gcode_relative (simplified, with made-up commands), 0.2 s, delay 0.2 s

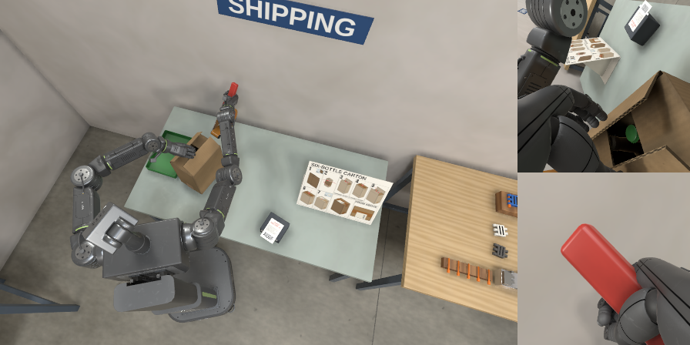R 819 -387 1119, 92 37 -16, 29 -89 -35, 0, tips 2 41 94, 16 28 82, 5 30 68, -7 23 66, -16 26 67. L 521 -139 1061, 32 -20 -93, 44 89 -4, 62, tips 13 -2 104, 17 -76 105, 3 -77 105, -11 -77 102, -23 -78 90. Base. Camera -205 -364 2370, 40 -8 -91, -18 -98 0

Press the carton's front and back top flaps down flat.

T1 G91 G1 X-0.3 Y0.1 Z0.3
T2 G91 G1 X-0.4 Y0.2 Z-15.6 A0.0 B0.0 C0.0 S61.5
